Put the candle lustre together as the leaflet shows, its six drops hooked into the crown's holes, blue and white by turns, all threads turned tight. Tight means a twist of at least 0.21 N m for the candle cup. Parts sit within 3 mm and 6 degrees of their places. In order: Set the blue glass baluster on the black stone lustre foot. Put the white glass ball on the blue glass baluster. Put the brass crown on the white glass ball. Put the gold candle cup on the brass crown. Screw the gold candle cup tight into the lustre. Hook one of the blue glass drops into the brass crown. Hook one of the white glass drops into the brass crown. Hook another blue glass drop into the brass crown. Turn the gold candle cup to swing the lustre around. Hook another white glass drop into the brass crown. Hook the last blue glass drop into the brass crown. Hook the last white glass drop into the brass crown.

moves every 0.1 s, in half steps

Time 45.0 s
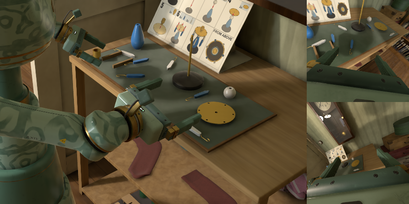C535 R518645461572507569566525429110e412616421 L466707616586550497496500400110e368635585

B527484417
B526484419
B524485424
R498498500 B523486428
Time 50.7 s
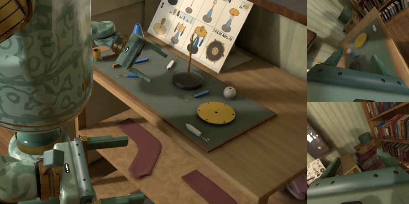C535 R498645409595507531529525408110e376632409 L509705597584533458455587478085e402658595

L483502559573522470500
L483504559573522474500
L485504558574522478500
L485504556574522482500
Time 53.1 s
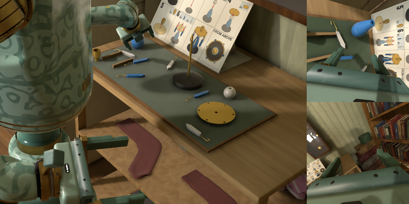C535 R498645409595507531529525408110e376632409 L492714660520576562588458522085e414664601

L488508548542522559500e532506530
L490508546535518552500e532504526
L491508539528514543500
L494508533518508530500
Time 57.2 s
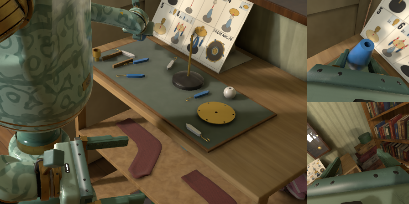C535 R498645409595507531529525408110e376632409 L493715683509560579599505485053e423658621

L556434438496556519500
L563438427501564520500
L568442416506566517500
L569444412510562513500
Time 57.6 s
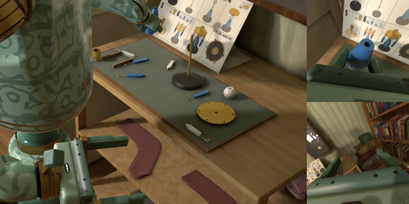C535 R498645409595507531529525408110e376632409 L506702669533562571582518446053e418647630

L571442412509550507500
L571440414508536501500
L569438414503518496500
L566440417499504490500
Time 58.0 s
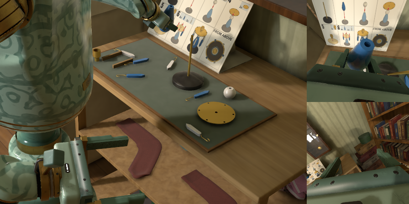C535 R498645409595507531529525408110e376632409 L520690651550559563565523427053e424646635

L564442419492490485500
L561444423489480481500
L555452430487478481500
L549464439490480483500
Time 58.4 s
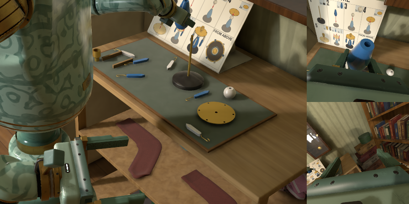C535 R498645409595507531529525408110e376632409 L533679635550558565575510434053e439662623

L538480451492482487500
L529492462492486489500
L517504476495492493500
L508514487497496496500
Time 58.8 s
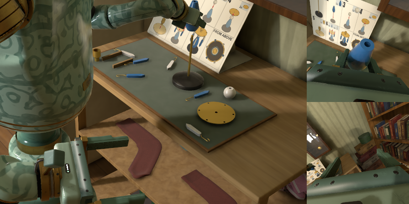C535 R498645409595507531529525408110e376632409 L539677626547558567581501442053e449670612

hold
L500504498
hold
hold
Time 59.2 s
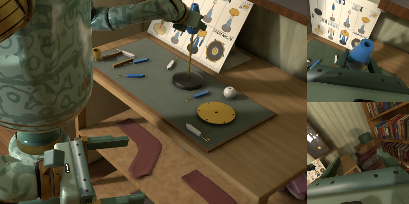C535 R498645409595507531529525408110e376632409 L540679626547558567582500442053e449670611

L500506502498500498500
L502512502496500499500
L500512502
L500510500
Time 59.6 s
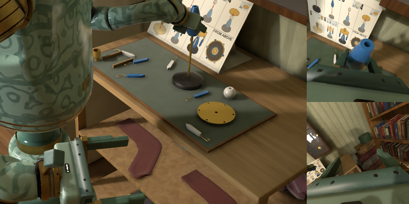C535 R498645409595507531529525408110e376632409 L540681626547559566582498443053e448670612

L500510498
L500510498
L500514500
L500512500
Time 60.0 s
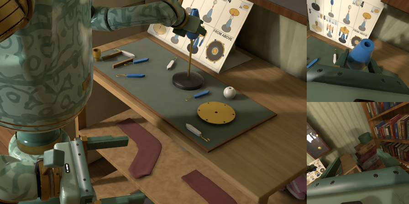C535 R498645409595507531529525408110e376632409 L540684626547559566582498442053e448669612

L500510500500500498500
L500508500
L500506500
L500504500
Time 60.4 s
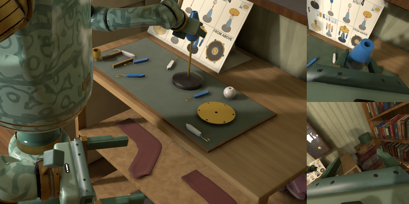C535 R498645409595507531529525408110e376632409 L540686626548558566582498443053e447669613

L500504500
L498504500
L498506498
hold
L500506498
L502510498
L500528498
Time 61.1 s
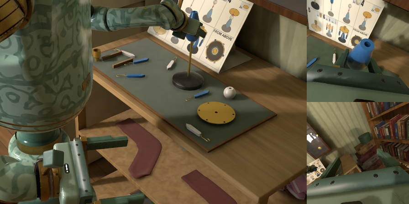C535 R498645409595507531529525408110e376632409 L540686626548557566582498443053e447669613

L500548500
L500580500
L500578502
L498580500
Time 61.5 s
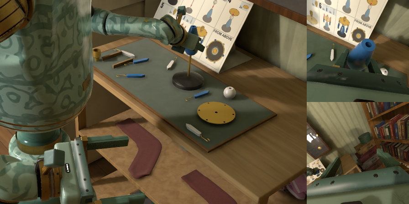C535 R498645409595507531529525408110e376632409 L540701626548558566582498443053e446669614

L500582500
L500580500
L500572500
L500554498
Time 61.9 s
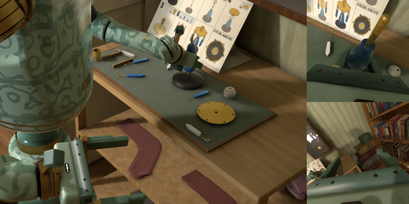C535 R498645409595507531529525408110e376632409 L540717626548558566582498443053e447669613

L498536498
L500524498
L500516500
hold
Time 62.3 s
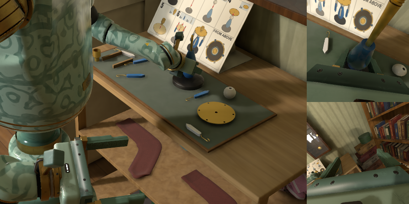C535 R498645409595507531529525408110e376632409 L540722626548558566582497442053e448669613

L498504500
hold
hold
L498506500500500502520
hold
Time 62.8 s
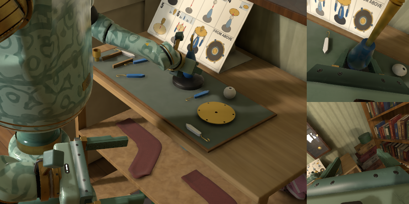C535 R498645409595507531529525408110e376632409 L540722626548558566582497442069e448669613

hold
hold
L493492491
L485480478
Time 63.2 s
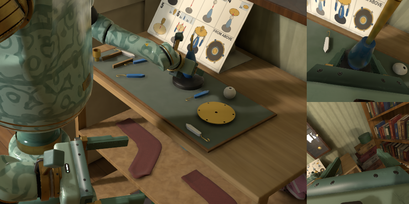C535 R498645409595507531529525408110e376632409 L539721625548558566582498442073e448669612

L475466463
L465454450
L465452448500502500496
L474456453498504500500
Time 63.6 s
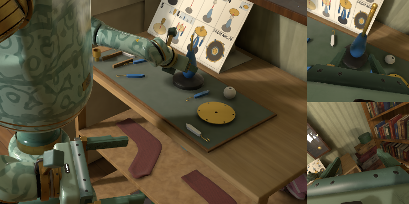C535 R498645409595507531529525408110e376632409 L533712615549559565581498441069e441671608

L494468454494510499500
L513480448487520496500
L537494441485532494500
L554506438487542494500
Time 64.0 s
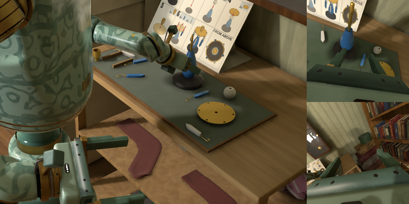C535 R498645409595507531529525408110e376632409 L537709604560562551570490429069e440670610

L574520446496546497500
L585534459508548499500
L587542472516542500500
L579544486518532500500
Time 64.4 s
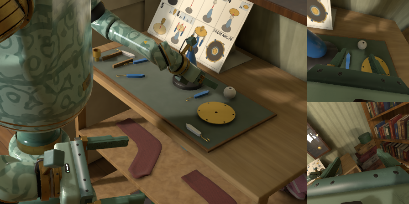C535 R498645409595507531529525408110e376632409 L554716595574558534545495411069e453667617

L562536498514520500500
L543526504506510499500
L527516507502506500500
L513510504
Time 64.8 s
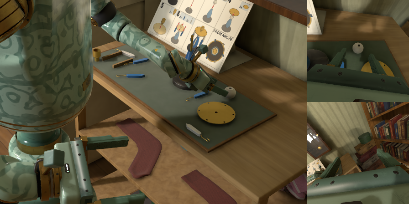C535 R498645409595507531529525408110e376632409 L563721596576556531538500408069e462667616

L504504501
hold
hold
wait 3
L515508506
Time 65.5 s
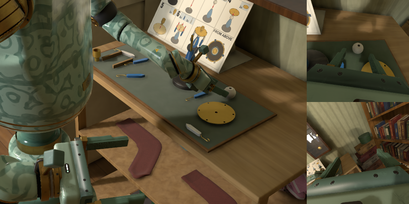C535 R498645409595507531529525408110e376632409 L563722596576557531538499407069e463666616

L532518512
L541524517
L539528517
L530522514
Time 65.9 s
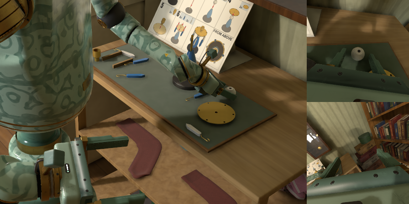C535 R498645409595507531529525408110e376632409 L571727599576557531538499408069e470666613

L521514509
L511508505
L502502502
hold
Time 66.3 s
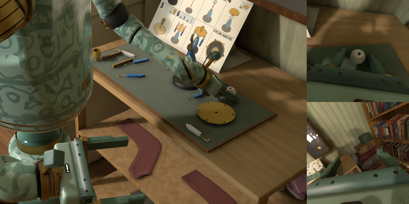C535 R498645409595507531529525408110e376632409 L573729600576557531538499407069e472666612

L498498502500500500460
L500500502500500500460
L500500500500500500460
L500502500500500500490
L500502500500500500490
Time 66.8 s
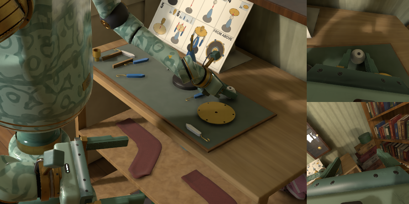C535 R498645409595507531529525408110e376632409 L573728600576556531538499407040e472666612

L500502500500500500490
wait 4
L500484500
L500466500
L496442503500496500500
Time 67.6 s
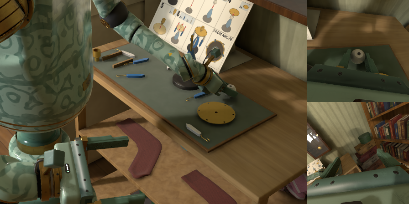C535 R498645409595507531529525408110e376632409 L573725600576557531538499407040e472666614

L492426503500494500500
L483410508500490500500
L474402514500486500500
L461398523500478500500
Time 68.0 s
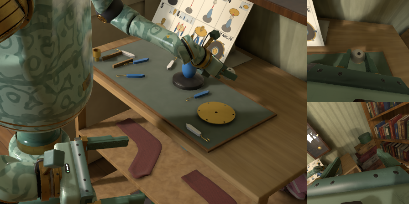C535 R498645409595507531529525408110e376632409 L570708602574557536544499410040e467664619

L450400531500472498500
L438406538500470498500
L431414545500468500500
L428424550502470500500e453518480
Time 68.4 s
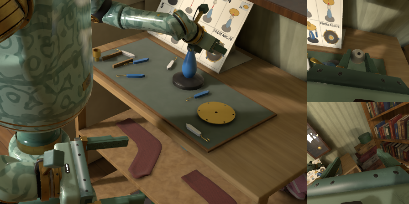C535 R498645409595507531529525408110e376632409 L557689609566557549561498421040e459665619

L428436552502472500500
L432452549502474500500
L441466544502478502500
L456484534502484502500
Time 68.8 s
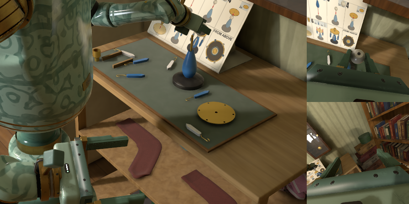C535 R498645409595507531529525408110e376632409 L543678619556557560573499432040e450667616

L467498526500488500500
L480512517500492500500
L489518509
L494514503502498500500
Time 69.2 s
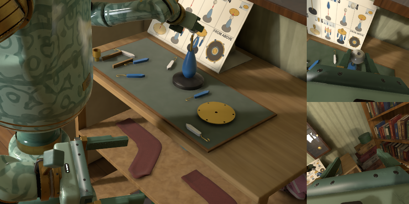C535 R498645409595507531529525408110e376632409 L539680623552557563577499436040e446667616

hold
hold
hold
L500504502
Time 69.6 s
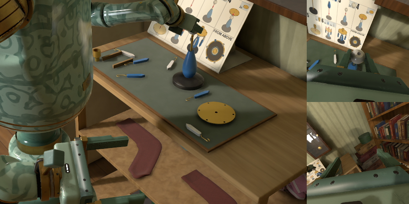C535 R498645409595507531529525408110e376632409 L538681623552557564577500437040e445667616

L500510502
L500508502
hold
hold
L500494500
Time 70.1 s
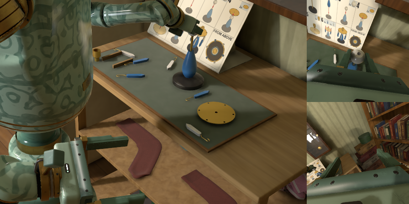C535 R498645409595507531529525408110e376632409 L538682624552557564578500437040e445667617

L500490500500500498500
L498494500
L498502500
L500506500
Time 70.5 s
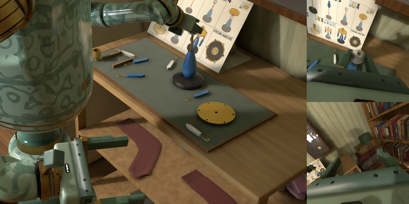C535 R498645409595507531529525408110e376632409 L538681624553557563578499437040e445667617

L500508500
L500510500
L500512500
L500510500
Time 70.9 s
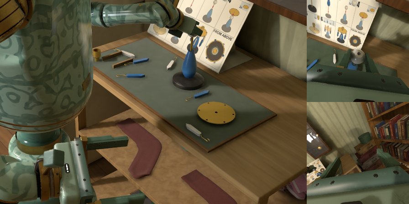C535 R498645409595507531529525408110e376632409 L538683624553557563578499437040e444667617

L500508500
hold
hold
hold
L500502498
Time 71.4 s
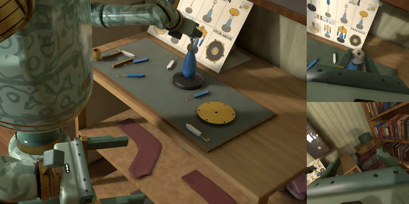C535 R498645409595507531529525408110e376632409 L538685624553557564578499437040e444666617

L498504498
L498508500
L498508500
L498508500
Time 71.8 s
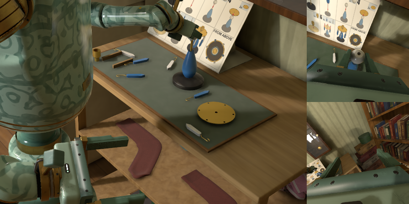C535 R498645409595507531529525408110e376632409 L538686623553557563577499437040e444666617

hold
L500504500
hold
L502506500
hold
L500506502
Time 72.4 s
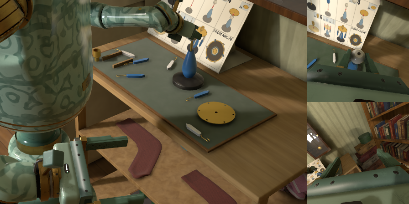C535 R498645409595507531529525408110e376632409 L538686623553556564578499437040e444666617

L500510502
L500528502
L500540500
L498542498
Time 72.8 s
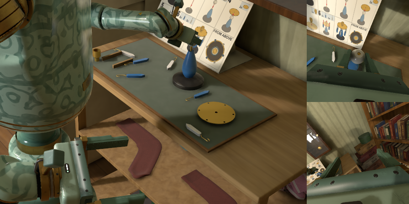C535 R498645409595507531529525408110e376632409 L538693623553556564578499437040e443666618

L500538498
L500528500498502500500
L500518500
hold
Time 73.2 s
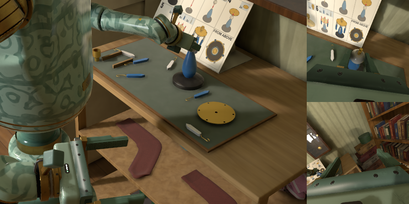C535 R498645409595507531529525408110e376632409 L538697623553556563577499436040e443666618

hold
hold
L498510500498500502520
hold
hold
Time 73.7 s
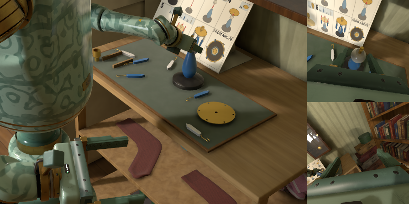C535 R498645409595507531529525408110e376632409 L538698623553557563577499436060e443666618

hold
L495492493
L485480480
L474470467
